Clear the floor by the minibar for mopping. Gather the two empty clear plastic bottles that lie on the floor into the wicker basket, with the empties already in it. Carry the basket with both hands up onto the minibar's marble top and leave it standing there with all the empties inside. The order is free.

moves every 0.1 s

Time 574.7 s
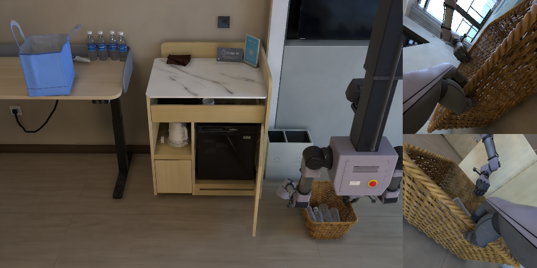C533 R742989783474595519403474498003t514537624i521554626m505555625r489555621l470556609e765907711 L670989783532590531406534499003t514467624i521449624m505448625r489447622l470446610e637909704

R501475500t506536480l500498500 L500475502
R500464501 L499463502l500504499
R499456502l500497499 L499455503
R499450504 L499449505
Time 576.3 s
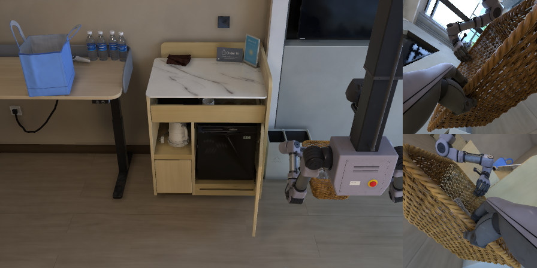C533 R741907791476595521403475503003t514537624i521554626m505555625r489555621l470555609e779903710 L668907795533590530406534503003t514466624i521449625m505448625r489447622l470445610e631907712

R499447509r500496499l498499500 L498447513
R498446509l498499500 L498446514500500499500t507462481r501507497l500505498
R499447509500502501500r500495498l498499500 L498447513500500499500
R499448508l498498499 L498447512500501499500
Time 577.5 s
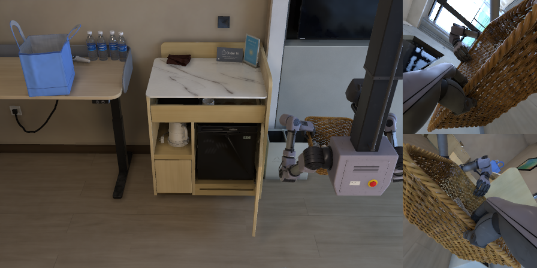C533 R739867796476595521404474506002t515537624i521554626m505554625r489555622l470555609e784888737 L667867803534590528406534506003t515466624i521449625m505448625r489447622l470445610e625892742

Rl498498499
R500497501l498498500 L500497502
R500495501l497500500e501495499 L500494501e499495500
R500491500r500496499l497499500e501491499 L500490501e499491499
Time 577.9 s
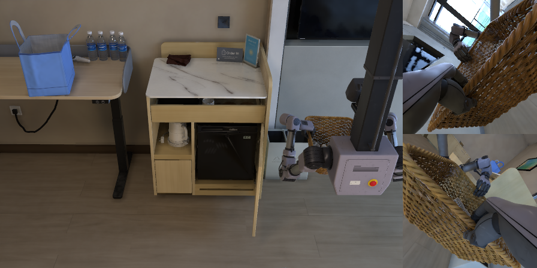C533 R739865796476595521404474506002t515537624i521554626m505554625r489555622l470556609e784888737 L667865803534590528406534506003t515466624i521449625m505448625r489447622l470445610e625891742

R501488500l498499500e501488498 L500487500e499488499
R501485500l497499500e501485499 L500485500e499486499
R500481501r500495498l497499500e501482500 L500481501e499482499
R500478501l497498500e500479500 L499478501e499479500
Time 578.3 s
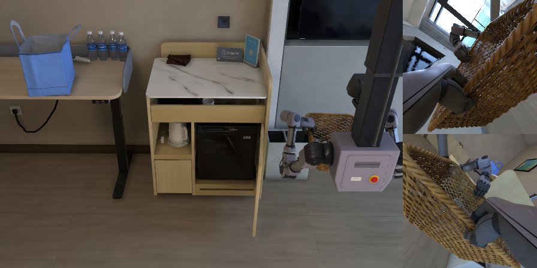C533 R739858796476595521404474506002t515537624i521554626m505554625r489555622l470556609e785881737 L667859803534590528406534506003t515466624i521449625m505448625r489447622l470445610e625885742

R500475501l497499500e501477501 L499475501e498478501
R500472500l497498500e502476503 L499472501t507462481r501508496e498476502
R501475500l497498500e501477502 L500474501e499477502
R501476501l497498500e501478501 L500476500e499478500
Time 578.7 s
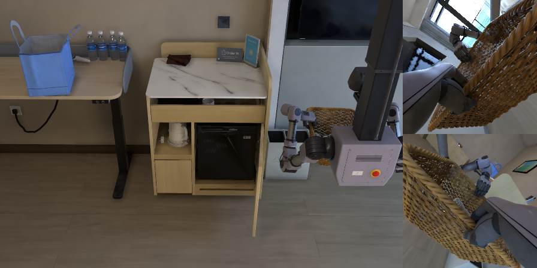C533 R739848796476595522404474506002t515537624i521554626m505554625r489555622l470555609e785872738 L667848803534590528406534507003t515466624i521449625m505448625r489447622l470445610e625875743

R501478501l497498499e501479499 L500478500e499479499
R500477500l497498499e501478500 L499477500e499479499
R500477500l497498500e501478500 L499476501e499478500
R500479500l497500500e501479499 L499478501e499479499
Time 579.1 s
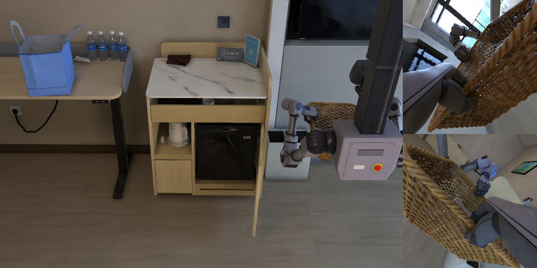C533 R739838796476595521404474506002t515537624i521554626m505554625r489555622l470555609e785862738 L667839803534590528406534507003t515466624i521449625m505448625r489447622l470445610e624866743

R501479500l497499500e501480499 L500479501e499480499
R501479500l497498500e501479499 L500479500e499480499
R501478500l497499500e501479500 L500478500e499479499
R500478501l497499500e500479499 L499477501e499479499
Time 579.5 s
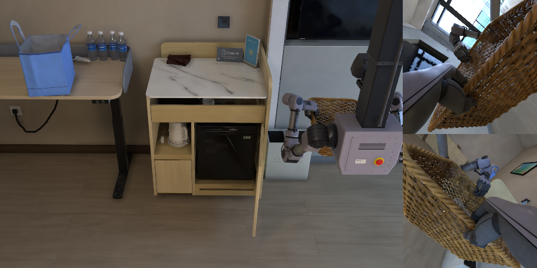C533 R739830796476595521404474506002t515537624i521554626m505554625r489555622l470555609e785854738 L667830803534590528406534507003t515466624i521449625m505448625r489447622l470445610e625857743

R500477501l497498500e501478500 L499476501e499478500
R500478501l497499500e501478500 L499477501e499479499
R501478500l497498500e501479499 L500478500e499479498
R501477500l497498499e501478500 L500477500e499479499
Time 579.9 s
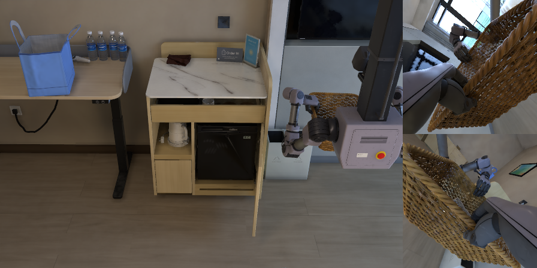C533 R739821796476595521404474506002t515537624i521554626m505554625r489555622l470555609e785844738 L667821803534590528406534507003t515466624i521449625m505448625r489447622l470445610e625848743

R501477500l497498499e501478500 L500477500e499479499
R500478500l496499500e501479499 L499478501e499479499
R500477500l496500500e501478500 L499477501e499479499
R500478500l496500500e501479500 L499477500e499479499
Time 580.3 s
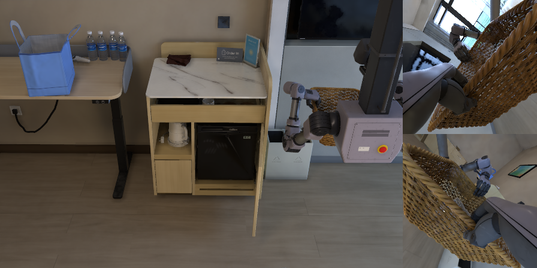C533 R739811796476595521404474506002t515537624i521554626m505554625r489555622l470556609e785835738 L667812803534590528406534507003t515466624i521449625m505448625r489447622l470445610e625839743

R501478501l496499500e501479500 L500478500e499480499
R501479501e501479499 L500479501e499480499
R500477500e501478500 L500477501e499479500
R500478500e500479499 L499478501e499479499
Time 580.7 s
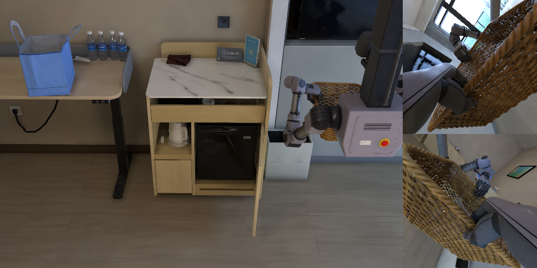C533 R739802796476595522404474506002t515537624i521554626m505554625r489555622l470556609e785826738 L667803803534590528406534507003t515466624i521449625m505448625r489447622l470445610e625830743

R500478500e501479500 L499477500e499479499
R500479500e501479499 L500478500e499479499
R501478500e501479500 L500477500e499479499
R501478501e501478500 L500478501e499479499
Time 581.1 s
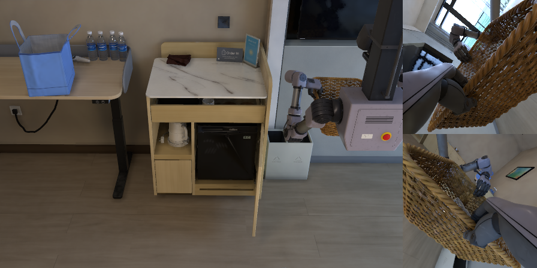C533 R739794796476595521404474506002t515537624i521554626m505554625r489555622l470556609e785817738 L667794803534590528406534507003t515466624i521449625m505448625r489447622l470445610e625821743

R500478501e500478500 L500478501e499479499
R500477500e500478500 L499477501e499478499
R500477500e501478499 L499477500e499478499
R500476500e501477500 L500476500e499478500
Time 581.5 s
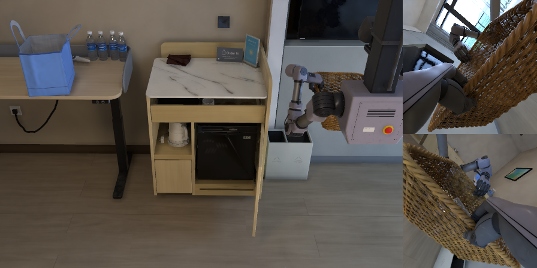C533 R739784796476595521404474506002t515537624i521554626m505554625r489555622l470556609e785808738 L667785803534590528406534507003t515466624i521449625m505448625r489447622l470445610e624812743

R501477501e501478500 L500476500e499478500
R501477501e501478500 L500477501e499479500
R500478500e500479499 L499478501e499479499
R500478500e500478499 L499478501e499479499
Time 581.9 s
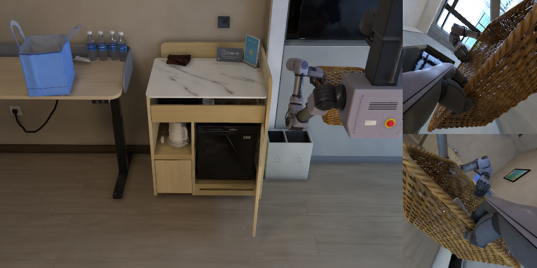C533 R739775796476595521404474506002t515537624i521554626m505554625r489555622l470556609e785799738 L667776803534590528406534507003t515466624i521449625m505448625r489447622l470445610e625802743

R500479500e500479499 L499479500e499480498
R501481500e500480498 L500481500e500481497
R501484500e500482496 L500483500e500482496
R501488500e500487497 L500488501e500487497
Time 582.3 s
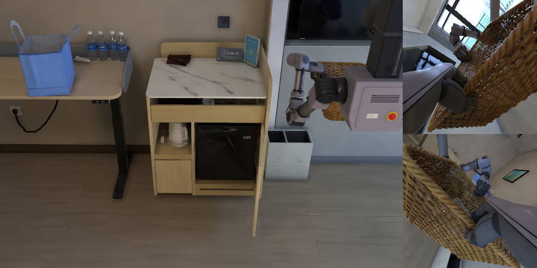C533 R739768796476595521404474506002t515537624i521554626m505554625r489555622l470556609e785791737 L667769803534590528406534507003t515466624i521449625m505448625r489447622l470445610e625794742

R500491500e500492499 L499490501e499492498
R500494500
L499496500
hold
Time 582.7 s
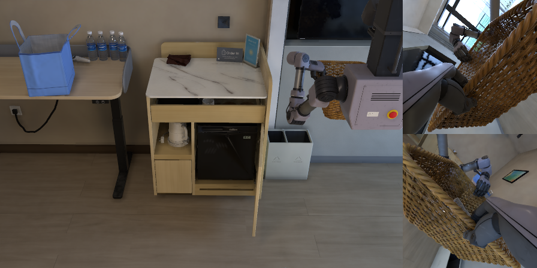C533 R739767796476595521404474506002t515537624i521554626m505554625r489555622l470556609e784789737 L667767803534590528406534507003t515466624i521449625m505448625r489447622l470445610e625792742

hold
hold
R500498501 L500497501
R501494501e501494500 L500493501e500495500
R501487500e501488499 L500487501e499488499
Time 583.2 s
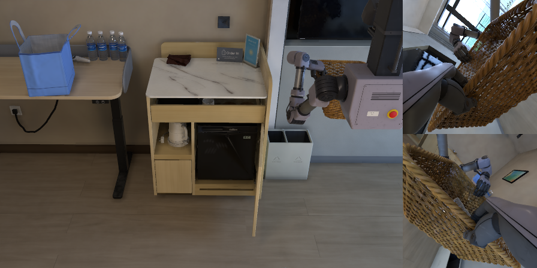C533 R739765796476595521404474506002t515537624i521554626m505554625r489555622l470556609e784788737 L667765803534590528406534507003t515466624i521449625m505448625r489447622l470445610e625791742

R500481500e501482499 L500481501e499482499
R500477500e500479501 L499476500t508462480r501509495e498479500
R500472501e501475504 L499471500e498476503
R500473501e501476503 L500473501e499477502
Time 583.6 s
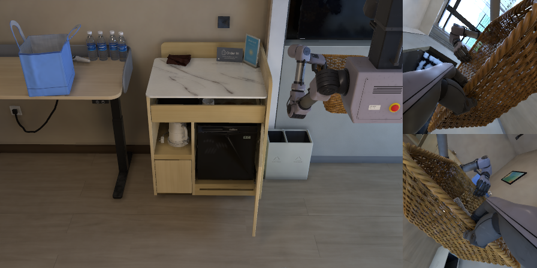C533 R739755796476595522404474506002t515537624i521554626m505554625r489555622l470556609e785779738 L667755803534590528406534507003t515466624i521449625m505448625r489447621l470445610e625782743

R501476501e501478500 L500476501e499478500
R501479500e501479499 L500479500e499480498
R500478499e501479499 L499478500e499479499
R500478500e501479500 L499477501e499479499
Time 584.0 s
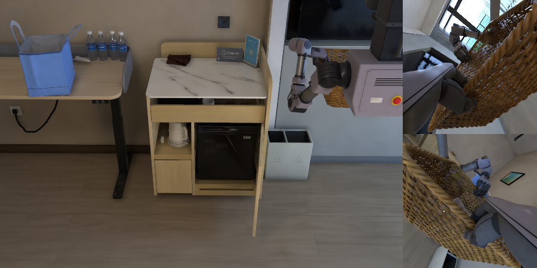C533 R739746796476595521404474506002t515537624i521554626m505554625r489555622l470556609e785770738 L667746803534590528406534507003t515466624i521449625m505448625r489447621l470445610e625773743

R500477500e501478500 L500476501e499479500
R501477501e501478500 L500477500e499479499
R501477500e501478500 L500477500e499479499
R500478500e500479499 L499478500e499479499
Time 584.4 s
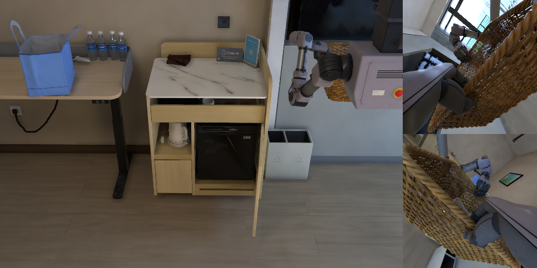C533 R739737796476595521404474506002t515537624i521554626m505554625r489555622l470556609e785761738 L667737803534590528406534507003t515466624i521449625m505448625r489447621l470445610e625764743

R500479500e500479499 L499478501e499479499
R500477500e501478500 L499477501e499478499
R501477501e501478500 L500477501e499479499
R501478501t506536481i498475487m500487492r500496499l500499500e501479499 L500478500e499480499
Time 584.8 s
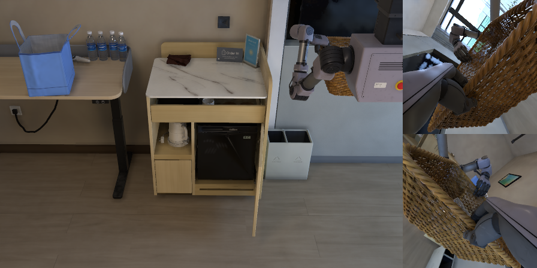C533 R739728796476595521404474506002t515537624i521554626m505554625r489555622l470556609e785752738 L667728803534590528406534507003t515466624i521449625m505448625r489447621l470445610e625755743

R500482500e500481497 L500481500e499481497
R500487500e500485496 L499487500e499485495
L499493500
hold
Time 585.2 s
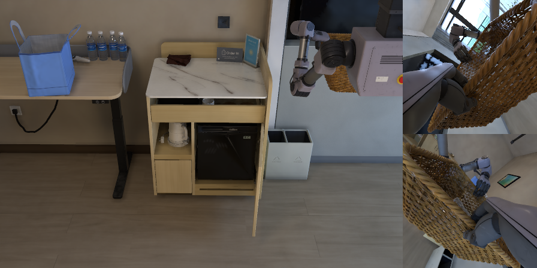C533 R739724796476595521404474506002t515537624i521554626m505554625r489555622l470556609e784745737 L667724803534590528406534507003t515466624i521449625m505448625r489447621l470445610e625749742

hold
L500497501
hold
hold
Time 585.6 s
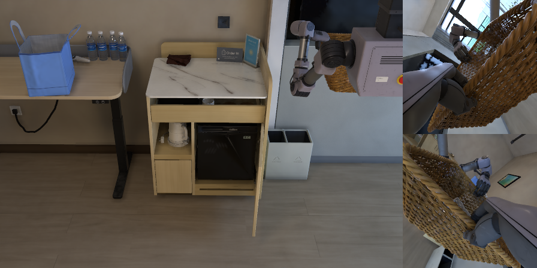C533 R739724796476595521404474506002t515537624i521554626m505554625r489555622l470555609e784746737 L667724803534590528406534507003t515466624i521449625m505448625r489447621l470445610e625749742

Lt507462481i499517491r501508496l502504499 B501502500
Ll502504499 B504507501
R500498500 Lm500510494l502504499 B508512502
Ll502505499 B511518504
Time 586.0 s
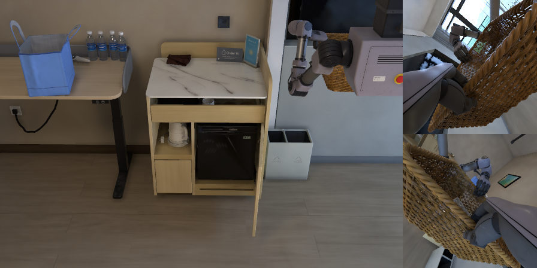C533 R736724798476595521404474505002t515537624i521554626m505554625r489555622l470555609e782746739 L663724805534590528406534506003t515466624i521449624m505448625r489447621l470445610e622749743

Ll502505498 B514524505
Ll502505498 B518530506
Ll502505498 B521535506
Rt507536481m500487493r500495498l500498500 Lm500510495l502504499 B523539507
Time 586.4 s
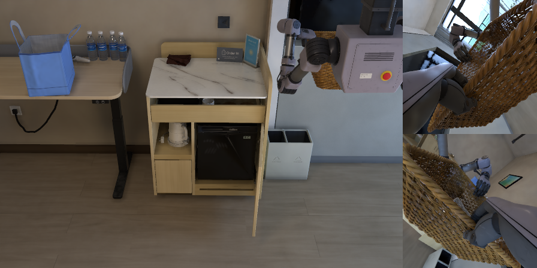C533 R720723807476595521403474504002t515537624i521554626m505554625r489555622l470555609e769746747 L648724813534590529406534505003t515466624i521449624m505448625r489447621l470445610e609749749

Ll502504499 B526543508
Ll502504499 B528547509
Rl500497499 Ll503505498 B531552510
Ll503505498 B533555510
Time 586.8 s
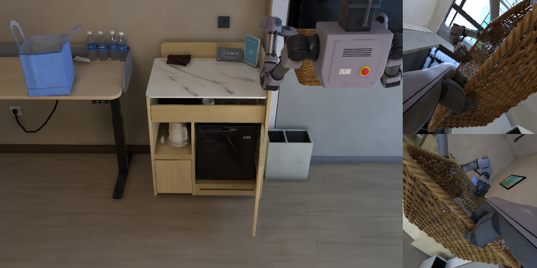C533 R696724820475595520403474501002t515537624i521554626m505554625r489554622l470554609e747746761 L624724823533590530406534502003t515466624i521449624m505448625r489447621l470445610e588749759

Ll503505498 B534557510
Rl499498500 Li499517492l502504499 B536560511
Ll502504499 B537562512
Ll503504499 B537563512
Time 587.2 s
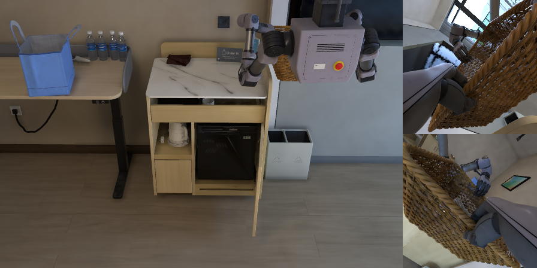C533 R667724835475595519403475498002t515537624i521554626m505554625r489554622l470554609e720746778 L594724836532590531406534499003t515466624i521449625m505448625r489447621l470445610e561749770

Rl500497499 Ll503505498 B538565512
Ll503505498 B538564512
Ll503505498 B539565512
Ll503505499 B539564512
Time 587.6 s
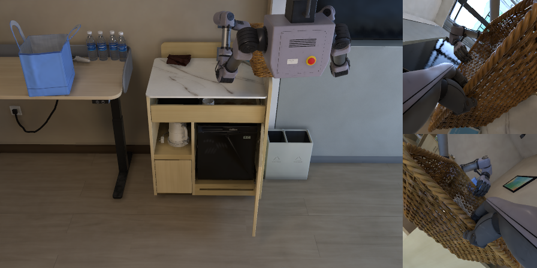C533 R633724850474595519404474494002t515537624i521554626m505554625r489554622l470554609e689746795 L561724849531590532406534496003t515466624i521449625m505448625r489447621l470445610e530749782

Rl499498499 Ll503504499 B537562512
Rl499498499 Ll503505498 B537562511
Rl499498499 Ll503506498 B535560511
Rl499499500 Lt506462481l503505498 B534557511
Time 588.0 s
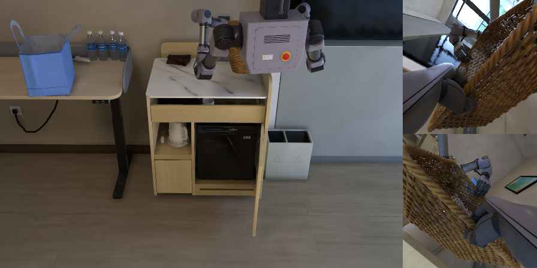C533 R602723863473595518404474491002t515537624i521554626m505554625r489554622l470554609e659745810 L529724860530590533406534493003t515466624i521449625m505448625r489447621l470445610e501749792

Rl499499500 Ll503505498 B532553510
Rl499499500 Ll503505498 B529549509
Rl499498499 Ll503505499 B527545508
Rl499498499 Ll503504499 B525541508
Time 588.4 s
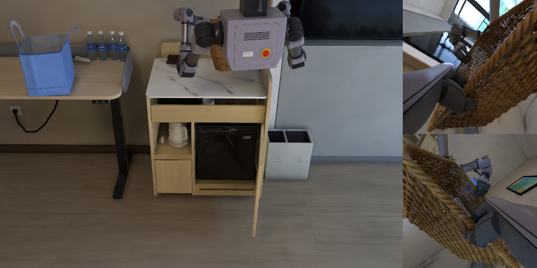C533 R577724873473595517404474489002t515537624i521554626m505554625r489554622l470555609e634745822 L504724867529590534406534490003t515466624i521449625m505448625r489447621l470445610e476749799

Rl499498499 Ll503505498 B522537507
Rl499499500 Ll503506498 B519532506
Rl499500500 Ll503505498 B516527505
Rl499499500 Ll503505498 B513522504
